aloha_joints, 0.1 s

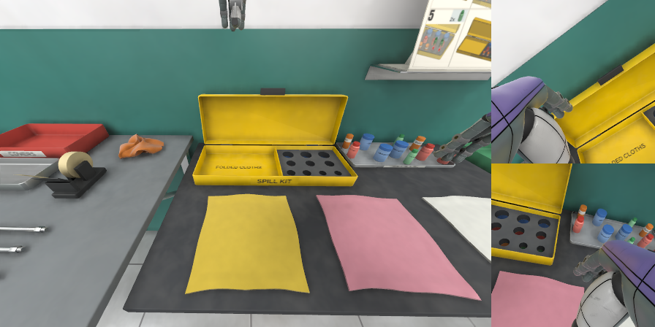R joints 75 93 -14 112 -84 90 -134, 419 -390 235, -13 29 -95, 93 -30 -22, 96, tips 15 -12 123, 21 106 124, 4 106 125, -13 107 122. L joints 157 10 -77 59 -99 100 -132, 584 14 433, 0 0 -100, -100 0 0, 96, tips 15 12 123, 21 -106 124, 4 -106 125, -13 -107 122. Torso joints 339. Base. Head 0 38. Camera 197 0 412, 79 0 -62, 0 -100 0
[2.738, 0.177, -1.335, 1.025, -1.730, 1.741, -2.312, 1.00, 0.015, 0.012, 0.123, 0.021, -0.106, 0.124, 0.004, -0.106, 0.125, -0.013, -0.107, 0.122, 1.307, 1.622, -0.239, 1.951, -1.465, 1.563, -2.343, 1.00, 0.015, -0.012, 0.123, 0.021, 0.106, 0.124, 0.004, 0.106, 0.125, -0.013, 0.107, 0.122, 0.339, 0.000, 0.000, 0.000, -0.002, 0.663]

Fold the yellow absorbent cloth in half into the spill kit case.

[2.737, 0.178, -1.334, 1.026, -1.730, 1.741, -2.312, 1.00, 0.015, 0.012, 0.123, 0.021, -0.106, 0.124, 0.004, -0.106, 0.125, -0.013, -0.107, 0.122, 1.525, 1.479, -0.517, 2.042, -1.572, 1.571, -2.201, 1.00, 0.015, -0.012, 0.123, 0.021, 0.106, 0.124, 0.004, 0.106, 0.125, -0.013, 0.107, 0.122, 0.339, 0.000, 0.000, 0.000, -0.002, 0.663]
